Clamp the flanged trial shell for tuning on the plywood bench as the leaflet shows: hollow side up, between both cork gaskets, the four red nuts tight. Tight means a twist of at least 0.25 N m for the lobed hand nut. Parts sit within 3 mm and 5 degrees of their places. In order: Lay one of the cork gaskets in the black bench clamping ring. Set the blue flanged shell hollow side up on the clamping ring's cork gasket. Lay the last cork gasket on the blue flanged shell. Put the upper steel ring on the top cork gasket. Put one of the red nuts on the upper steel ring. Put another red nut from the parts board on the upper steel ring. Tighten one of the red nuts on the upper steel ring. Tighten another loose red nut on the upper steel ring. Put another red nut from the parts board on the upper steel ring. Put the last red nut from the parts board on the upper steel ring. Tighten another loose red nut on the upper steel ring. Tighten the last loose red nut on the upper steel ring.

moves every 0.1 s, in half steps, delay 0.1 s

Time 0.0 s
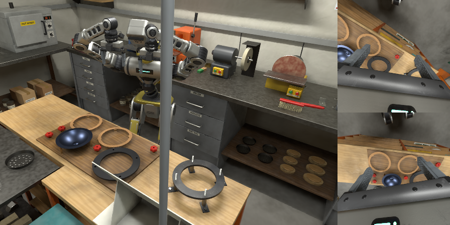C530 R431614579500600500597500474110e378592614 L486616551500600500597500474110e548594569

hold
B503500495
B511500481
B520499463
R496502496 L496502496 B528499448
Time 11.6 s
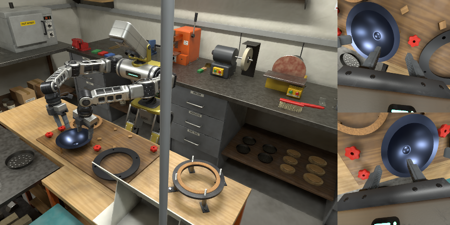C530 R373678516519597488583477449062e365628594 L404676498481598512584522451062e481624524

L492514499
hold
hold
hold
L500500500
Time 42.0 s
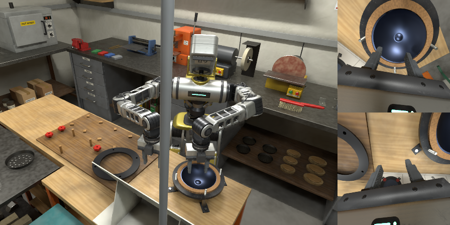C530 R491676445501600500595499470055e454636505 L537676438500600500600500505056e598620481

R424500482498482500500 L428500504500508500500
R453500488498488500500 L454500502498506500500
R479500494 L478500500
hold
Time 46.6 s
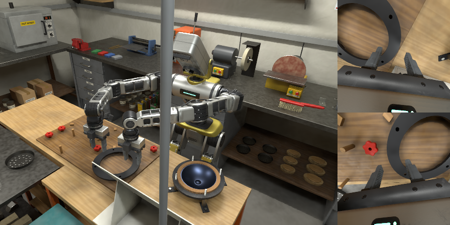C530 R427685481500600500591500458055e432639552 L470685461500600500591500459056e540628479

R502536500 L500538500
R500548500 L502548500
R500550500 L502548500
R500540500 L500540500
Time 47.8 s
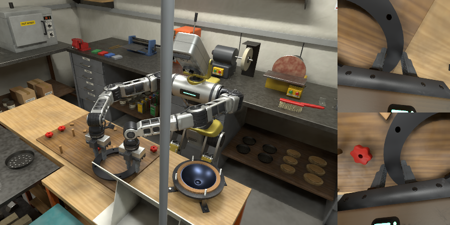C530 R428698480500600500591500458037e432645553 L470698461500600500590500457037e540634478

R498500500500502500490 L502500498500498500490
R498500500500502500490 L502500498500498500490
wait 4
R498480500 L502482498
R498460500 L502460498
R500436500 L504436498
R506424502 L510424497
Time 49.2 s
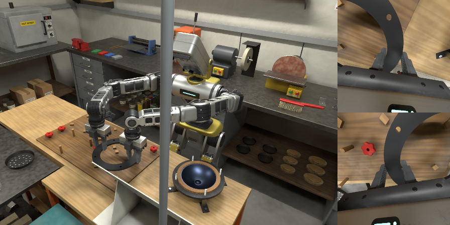C530 R431681480500600500590500457037e432638551 L473681460500600500590500456037e543625476

R571466483500512500500 L568464467500506500500
R585478479500514500500 L581474462500508500500
R595486479500516500500 L589484459500510500500e585480459
R599490478500516502500 L591488457500510500500e588484465
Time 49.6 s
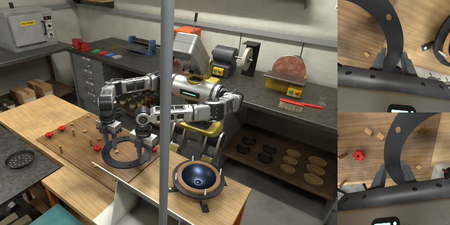C530 R446674476501600500587499451037e435635546 L486674453500600500586500450037e557620467

R600494476500516502500 L591492457500510500500e588488471
R600494476500516500500 L593492455500510500500
R601494478500516500500 L591492457500512500500
R601494478500516500500 L591492457500512500500
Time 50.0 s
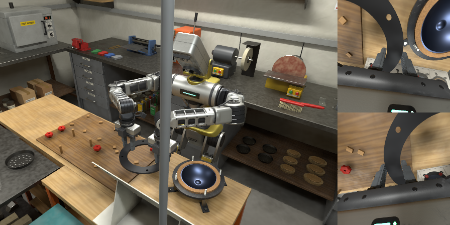C530 R468674471500600500582500443037e443635537 L506674444500600500581500441037e576618461

R602494476500516500500 L591492459500510500500
R598496476500516502500 L589492459500510500500
R589496479500514502500 L579492464500508500500
R575496482500512500500 L566492469500508500500
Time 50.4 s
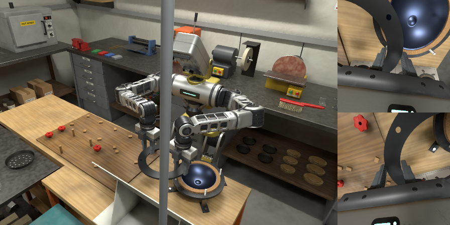C530 R490674465500600500576500435037e455634527 L526674434500600500574500433037e594619458

R555496488500510500500 L548494478500506500500
R536496493500508500500 L533494485e524496504
R516494499
R502494502 L504492498
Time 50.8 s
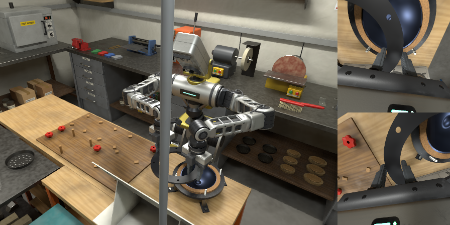C530 R503674462500600500572499431037e464633521 L537674429500600499570500429037e603620459

L500494500
hold
B500500501
B500500511
B500500528
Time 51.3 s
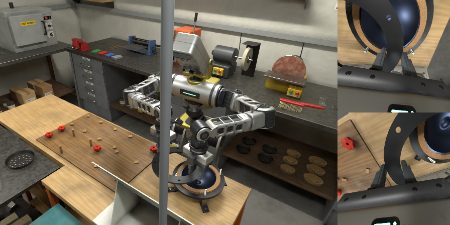C530 R504674462501600500572499430037e464633521 L537673429500600499570499429037e603620459

R502496502 L504494500 B500500544
B500500551
L502494500 B500500547
R496494502 B500500533
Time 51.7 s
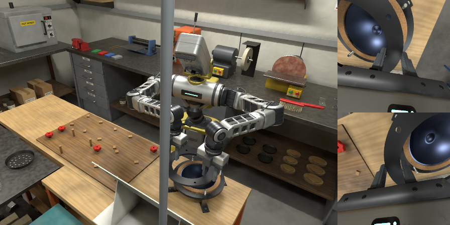C530 R517674457501600500579499439037e471633511 L554674428500600499578499438037e616620466

B500500514
R492496503 L496494500502498500500
hold
hold
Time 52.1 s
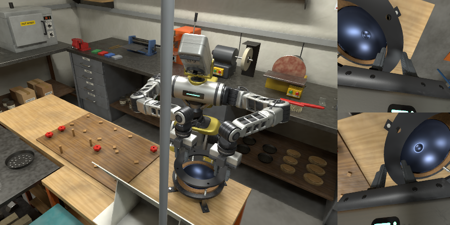C530 R524674455501600500583499444037e474633506 L563673429500600499582500442037e622620470

R498494502
hold
hold
R498498502500500500500 L498494502500500500500
L498492502
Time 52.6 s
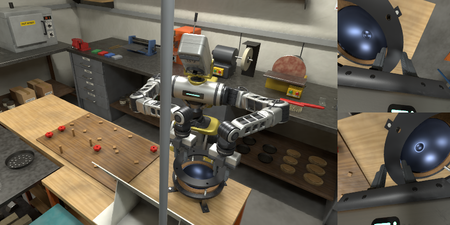C530 R524674455501600500583499444037e474633506 L562673429500600500582500442037e622620470

hold
hold
hold
R498504504502502502500 L496506500502502502500
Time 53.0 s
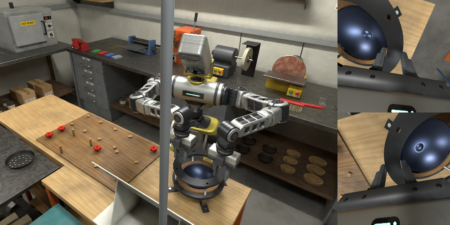C530 R524674455501600499583499444037e474633506 L562673429501600499582499442037e621620470

R498512504504504504500 L494516500504502504500
R498516502 L498518500
R500512502 L500510502
hold
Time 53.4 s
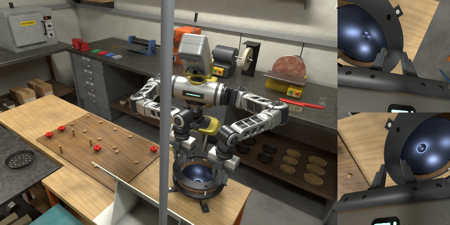C530 R524677455500600501582500443037e474634506 L562677428500600501581501441037e621622469

R498498502 L498496502
hold
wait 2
R502500502 L502498502
R502506500500500502500 L502502502
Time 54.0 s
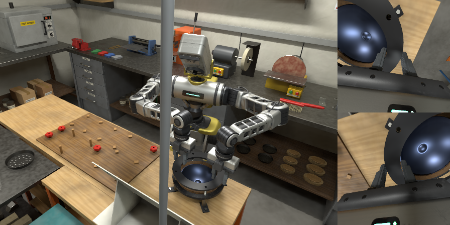C530 R523678455500600501582500443037e474635506 L562678428500600501581501441037e621622469

R500508500 L502506502
R500508500 L500506502
R500508502 L500504502
R500506502 L500504502
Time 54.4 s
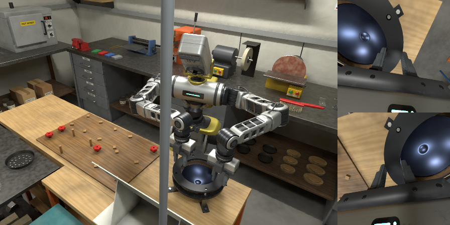C530 R524680455500600501583501444037e474636506 L562681428500600501581501442037e622623469

R498506502 L498506502
R500506502 L500506502
R500506500 L500506502
R500506500 L500506502
